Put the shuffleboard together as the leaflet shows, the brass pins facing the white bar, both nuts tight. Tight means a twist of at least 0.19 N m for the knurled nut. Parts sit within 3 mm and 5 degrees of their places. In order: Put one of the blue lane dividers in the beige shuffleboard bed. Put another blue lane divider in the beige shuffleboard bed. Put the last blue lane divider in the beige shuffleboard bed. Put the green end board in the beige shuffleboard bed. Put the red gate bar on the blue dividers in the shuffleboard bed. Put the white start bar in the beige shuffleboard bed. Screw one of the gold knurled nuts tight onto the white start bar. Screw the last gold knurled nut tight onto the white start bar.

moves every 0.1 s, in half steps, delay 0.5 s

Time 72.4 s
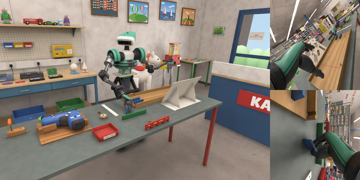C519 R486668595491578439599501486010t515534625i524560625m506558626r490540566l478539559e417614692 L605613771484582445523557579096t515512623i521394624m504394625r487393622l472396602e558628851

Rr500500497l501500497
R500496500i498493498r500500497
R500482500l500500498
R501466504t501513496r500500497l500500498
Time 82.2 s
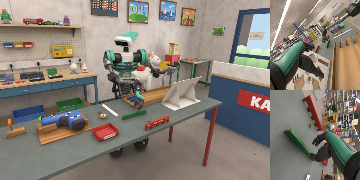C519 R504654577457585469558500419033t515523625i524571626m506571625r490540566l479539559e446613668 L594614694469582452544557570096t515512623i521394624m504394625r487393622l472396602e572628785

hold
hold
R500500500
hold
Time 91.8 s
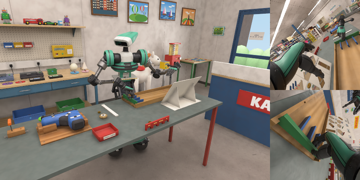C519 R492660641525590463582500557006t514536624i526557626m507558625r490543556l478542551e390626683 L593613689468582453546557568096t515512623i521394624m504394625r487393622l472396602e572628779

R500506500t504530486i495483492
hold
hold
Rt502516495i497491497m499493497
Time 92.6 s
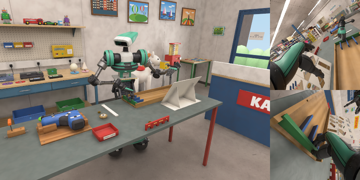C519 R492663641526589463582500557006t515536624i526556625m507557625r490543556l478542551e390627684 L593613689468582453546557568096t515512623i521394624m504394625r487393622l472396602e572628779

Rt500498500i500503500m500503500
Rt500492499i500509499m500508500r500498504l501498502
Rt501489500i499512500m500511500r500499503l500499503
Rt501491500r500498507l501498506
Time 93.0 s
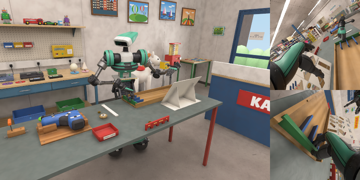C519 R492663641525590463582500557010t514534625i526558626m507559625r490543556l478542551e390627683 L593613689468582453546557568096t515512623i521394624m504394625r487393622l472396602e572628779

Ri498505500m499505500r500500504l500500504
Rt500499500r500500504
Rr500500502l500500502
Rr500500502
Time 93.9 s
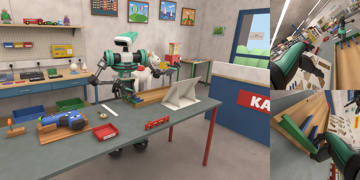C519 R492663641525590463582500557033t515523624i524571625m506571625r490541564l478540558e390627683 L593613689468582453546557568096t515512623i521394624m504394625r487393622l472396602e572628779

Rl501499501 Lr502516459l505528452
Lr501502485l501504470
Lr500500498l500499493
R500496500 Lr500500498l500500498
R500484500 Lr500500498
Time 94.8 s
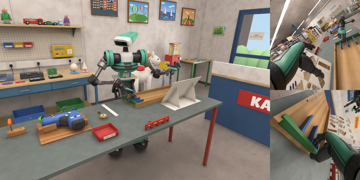C519 R492663641525590463582500557033t515523624i524571625m506571625r490540566l479539560e390627683 L593613689468582453546557568096t515512623i524395624m506394625r490460570l479461561e572628779

R435438481512518486500
R421446477515522480500
R417454477518522479500
R417458477518522479500
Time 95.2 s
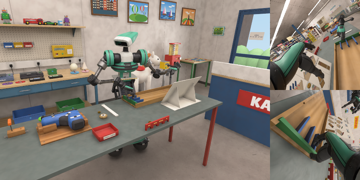C519 R491657641526589463583499556033t515523624i524571625m506571625r490540566l479539560e389625682 L593613689468582453546557568096t515512623i524395624m506394625r490460567l479461560e572628779

R421462477518524479500
R423464477519524481500
R423466477519524481500
R421466477522524482500
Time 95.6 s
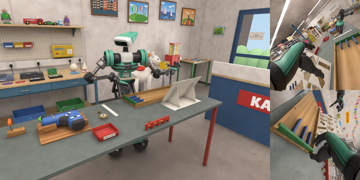C519 R479643637531589467588487546033t515523624i524571625m506571625r490540566l479539560e377618686 L593613689468582453546557568096t515512623i524395624m506394625r490460566l479461560e572628779

R421466477522522482500
R419466478522522482500
R419464478522522482500
R417462477524522484500e493500523
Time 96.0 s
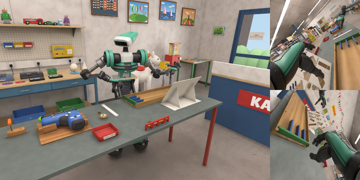C519 R462634633540588473591468527033t515523624i524571625m506571625r490540566l479539560e366612696 L593613689468582453546557568096t515512623i524395624m506394625r490460566l479461560e572628779

R417464477523520486500e492494515
R426468480519516487500e494494508
R439472482514512491500
R454480488509508495500
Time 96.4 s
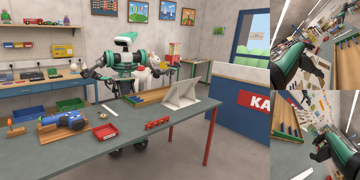C519 R446626628547586479588453506033t515523624i524571625m506571625r490540566l479539560e363614705 L593613689468582453546557568096t515512623i524395624m506394625r490460566l479461560e572628779

R470486491
R484494497
R495498497
hold
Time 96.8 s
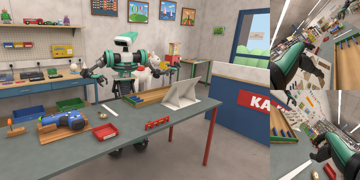C519 R429618624554583485581444485033t515523624i524571625m506571625r490540566l479539560e362613709 L593613689468582453546557568096t515512623i524395624m506394625r490460566l479461560e572628779

hold
B500499499
B503496492
B506490480
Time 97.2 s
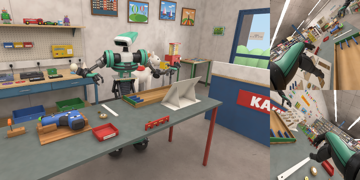C519 R422615622556582486579442480033t515523624i524571625m506571625r490540566l479539560e362613709 L593613689468582453546557568096t515512623i524395624m506394625r490460566l479461560e572628779

B510482466
B514475454
R492504494 B517470443
B519465434
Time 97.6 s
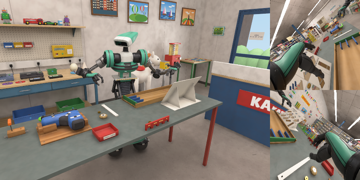C519 R422615622556582486580443480033t515523624i524571625m506571625r490540566l479539560e362613709 L592613689468582453546557568096t515512623i524395624m506394625r490460566l479461560e572628779

B520462429
B521462427
B520462428
B519464432
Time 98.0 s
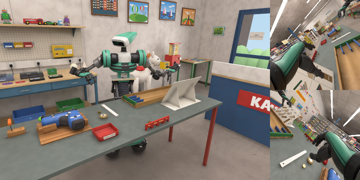C519 R405614621554582481577443473033t515523624i524571625m506571625r490540566l479539560e353613713 L581614671463582456552557563096t515512623i524395624m506394625r490460566l479461560e569628763

B518468439
B515473448
B512479460
B508486474
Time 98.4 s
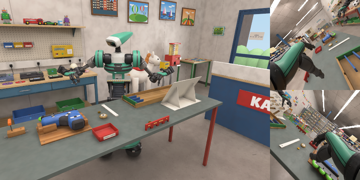C519 R362615625548582469569443455033t515523624i524571625m506571625r490540566l479539560e336613725 L546613632454582466566557549096t515512623i524395624m506394625r490460566l479461560e558628729

B504494488
hold
hold
hold
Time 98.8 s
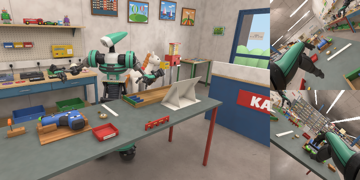C519 R332615635542582461560443444033t515523624i524571625m506571625r490540566l479539560e323613739 L514613610449582474573557538096t515512623i524395624m506394625r490460566l479461560e542628702

hold
hold
hold
hold
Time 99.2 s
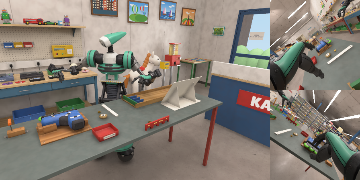C519 R327615637541582459558443442033t515523624i524571625m506571625r490540566l479539560e320613743 L508613607448582476574557535096t515512623i524395624m506394625r490460566l479461560e537628695

hold
L509506489503494501500t500495501i500508501m500505500
L515510476507488502500t500490501i500514501m500511500
L520516464509482503500t500489501i500514501m500512500
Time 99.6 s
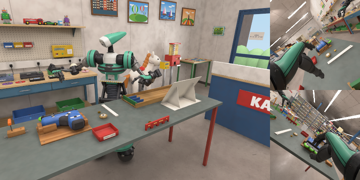C519 R327615637541582459558443442033t515523624i524571625m506571625r490540566l479539560e320613743 L508613607448582476574557535096t515512623i524395624m506394625r490460566l479461560e537628695

L526520456512478504500t500487500i500511500m500512500
L530522450515472508500t500488500i500511500m500512500
L533522447517468507500t500487500i500511500m500512500
L533524447517466507500t500486500i500511500m500512500
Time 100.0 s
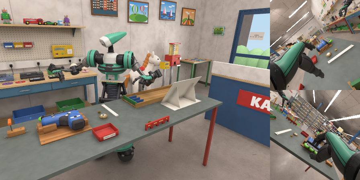C519 R328615637540582459558443442033t515523624i524571625m506571625r490540566l479539560e320613742 L510614605448582475573557538096t515510624i524399625m506396625r490460566l479461560e537628695

L531522448517466507500t500488500i500512500m500512500
L530522450517466507500t500490500i500505500m500511500
L531520452517466507500t500498500i500505500m500505500
L529520453517464507500t500498500m500504500
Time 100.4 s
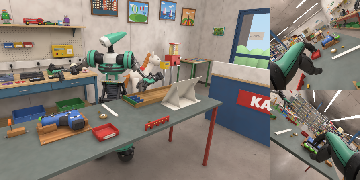C519 R328615637540582459558443442033t515523624i524571625m506571625r490540566l479539560e320613742 L515619595449582475562555556065t515494624i524415626m506412625r490460566l479461560e538627692

L529520453517464507500t500501500i500501500m500501500
L529520453517466507500t500493499i499504499m500505499r500500499l500500499
L527520453517466507500t500498500i500501500m500501500l500499500
L527520453517464507500t500495499i500503499m500502499
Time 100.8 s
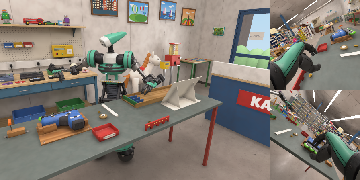C519 R328615637540582459558443442033t515523624i524571625m506571625r490540566l479539560e320613743 L522624584450583474542549576039t515480624i524427626m506426625r490460566l479461560e538625689

L529520455515464508500t500500501i500499500m500499500l500500501
L529520455515464508500i500499500
L529520453515466508500r500500501
L528520451518466509500t500501500
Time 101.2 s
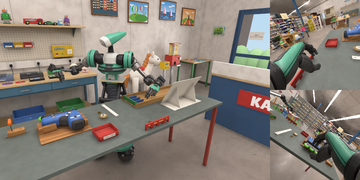C519 R328615637540582459558443442033t515523624i524571625m506571625r490540566l479539560e320613743 L528628574452583473518540590033t515478624i523430625m506430625r490460566l479461559e539624686

L530520450518464509500
L530522450515464508500
L531524448515464508500
L531526448515466508500
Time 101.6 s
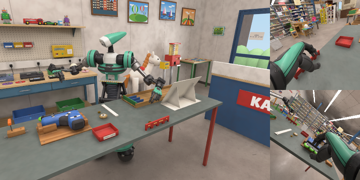C519 R328615637540582459558443442033t515523624i524571625m506571625r490540566l479539560e320613742 L535633564454584471492528596032t515477625i523430625m506430625r490460566l478461560e539621681

L531530448515466508500
L527536453513470506500
L520538464510476505500
L511536482507484502500
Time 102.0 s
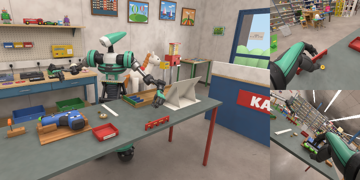C519 R328615637540582459558443442033t515523624i524571625m506571625r490540566l479539560e320613743 L541638553455584470466514593033t515478625i524429625m506430625r490460566l478461560e537618672

L502530493503492501500
L500518500500496500500
L500504500
hold
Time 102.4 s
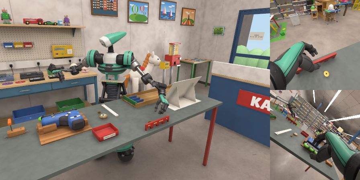C519 R328615637540582460558443442033t515523624i524571625m506571625r490540566l479539560e320613743 L548645542456584470446502584033t515478625i524429625m506430625r490460566l478461560e531612660

hold
hold
hold
L496512495
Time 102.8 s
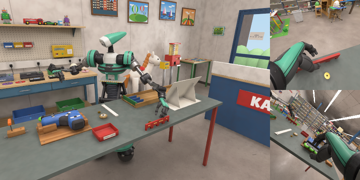C519 R328615637540582460558443442033t515523624i524571625m506571625r490540566l479539560e320613743 L549651541457585469441499581033t515478625i524429625m506430625r490460566l478461560e528611656

L492528490500498500500
L492540490
L498546494t500496500i500502500m500502501
L499536498t500494500i500505500m500504501
L500526500m500504500
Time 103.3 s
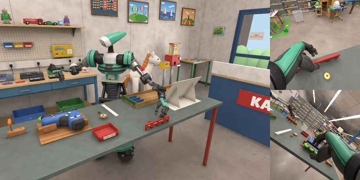C519 R328615637541582459558443442033t515523624i524571625m506571625r490540566l479539560e320613742 L549651541457585469441500580033t515478625i524429625m506430625r490460566l478461560e528611656

L501512502t500495500i500505500m500506500
Lt500495500i500505500m500506500
Li500505500
Lt500496500i500505500m500506500
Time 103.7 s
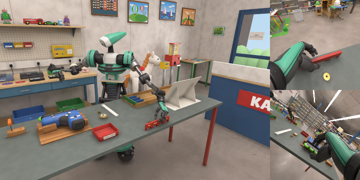C519 R328615637540582460558443442033t515523624i524571625m506571625r490540566l479539560e320613742 L548659539457585468440500580033t515477625i524430625m506430625r490460566l478461560e525611653

Lt500495500i500505500m500506500
Lt500495500i500505500m500506500
Lt500497500i500505500m500501499
Lt500500499
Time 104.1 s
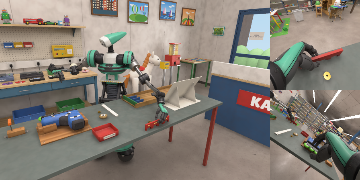C519 R328615637540582459558443442033t515523624i524571625m506571625r490540566l479539560e320613742 L547662539457585468440500580018t515470625i524437625m506437626r490460566l478461560e524611653

Lt500493498i500502499m500504498r500500499l501500499
Lt501488496i499503498m500507498r500500497l501500497
Lt501483495i499505498m500508498
Lt501485495m500507497r500500497
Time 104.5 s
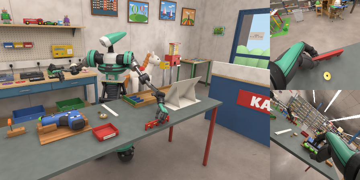C519 R328615637541582460558443442033t515523624i524571625m506571625r490540566l479539560e320613742 L548662539457585468440500580009t515466625i524442626m506442626r490460566l478461560e524611653

L500496500i499506498m499508497r500500497l501500497
L500482500m499508496r500500497
L501464502500498500500t501487496r500500497
L498450513501492497500r500500497l500500498
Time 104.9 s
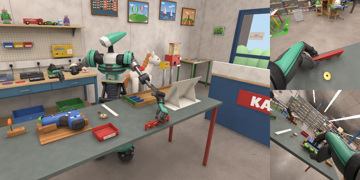C519 R328615637540582460558443442033t515523624i524571625m506571625r490540566l479539560e320613742 L548662539457585468440500580008t515466625i524443625m506443626r490460565l479461558e524611653

L491444530503484497500
L485450545504474499500r500499497l500500498
L481460552504466499500
L480470555503464497500
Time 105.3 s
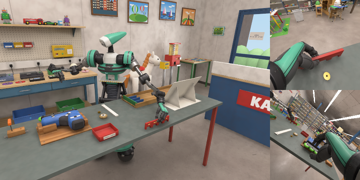C519 R328615637540582460558443442033t515523624i524571625m506571625r490540566l479539560e320613742 L547660539457585468440500580007t515465624i524443626m506443626r490461561l479461555e525611653

L482474554501462497500r499499499l500499499
L481478552500462500500
L482480554500462500500
L483480556498462501500r500498499l500499499
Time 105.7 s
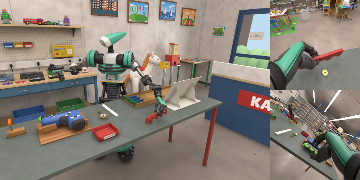C519 R328615637541582460558443442033t515523624i524571625m506571625r490540566l479539560e320613742 L546649546464586464428499570007t516465624i524443625m506443626r490460558l479461553e530617663

L483478556496462501500e493520523
L483480552497468503500
L484484547499474503500
L487486538501484502500
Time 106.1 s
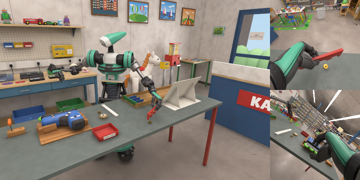C519 R328615637541582460558443442033t515523624i524571625m506571625r490540566l479539560e320613742 L542644558477587456412501547007t516465624i524443625m506443626r490459557l478460552e531624673

L490490528500492500500
L495494516
L500498506
hold
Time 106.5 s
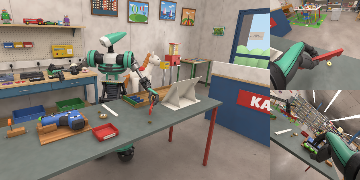C519 R328615637541582460558443442033t515523624i524571625m506571625r490540566l479539560e320613742 L539639569489585448403500522007t516465624i524443625m506443626r490458556l478459551e530629679

hold
hold
B500496504
B500490511
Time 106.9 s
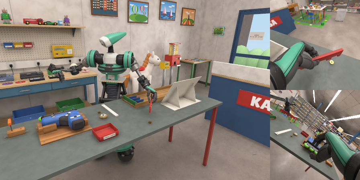C519 R328615637541582460558443442033t515523624i524571625m506571625r490540566l479539560e320613742 L537637574492585447401501517007t516465624i524443625m506443626r490458556l478459551e529631682

B501483519
L494496502500500500500 B501476526
L494496500 B502469533
B502463540
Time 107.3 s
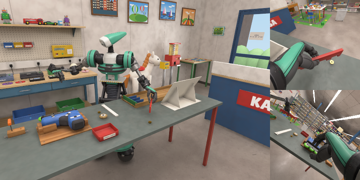C519 R328615637540582460558443442033t515523624i524571625m506571625r490540566l479539560e320613742 L537637574491585448401500517007t516465624i524443625m506443626r490458556l478459551e529631682

B503458547
B503454552
B504449556
B504446559
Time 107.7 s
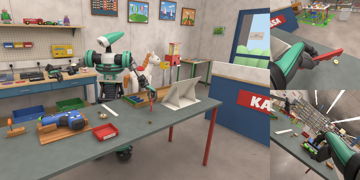C519 R325615631543582462562443446033t515523624i524571625m506571625r490540566l479539560e312613737 L538638583494585447401500510007t516465624i524443625m506443626r490458556l478459551e524631688

B504444562
B504442564
B505442564
B505443564
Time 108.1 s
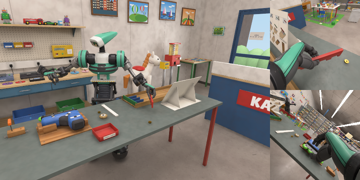C519 R320615618548582469569443456033t515523624i524571625m506571625r490540566l479539560e293613722 L538637600502585447400500496007t516465624i524443625m506443626r490458556l478459551e509631702

B504444562
B504445560
B504449556
B503453552
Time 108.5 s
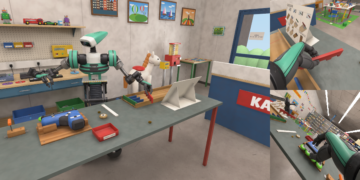C519 R316615599553582479576443470033t515523624i524571625m506571625r490540566l479539560e271613697 L534637624512585448403500477007t516465624i524443625m506443626r490458556l478459551e487631717

Lm500509496l500499500 B502458547
B502463541
B502469534
B501476527
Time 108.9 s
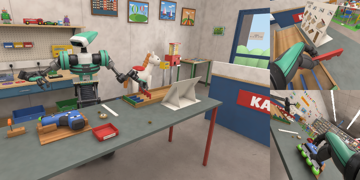C519 R317615583556582488580443482033t515523624i524571625m506571625r490540566l479539560e254613667 L527637642521585451408500461007t516465624i524443625m506443626r490458556l478459551e462631728

B501483519
B500489511
hold
hold
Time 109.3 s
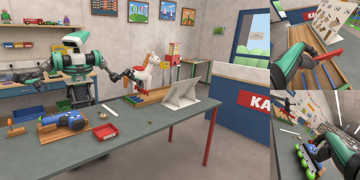C519 R319615567557582497582443495033t515523624i524571625m506571625r490540566l479539560e245613643 L517637659528585455415500447007t516465625i524443625m507443626r490457556l478458551e442631734

hold
hold
hold
hold
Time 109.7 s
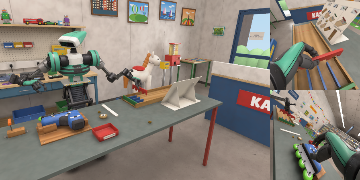C519 R320615562557582500582443499033t515523624i524571625m506571625r490540566l479539560e242613633 L514637664530585457418500443007t516465625i524443625m507443626r490457556l478458551e433631735

hold
hold
L505512503
L509526503500498500500
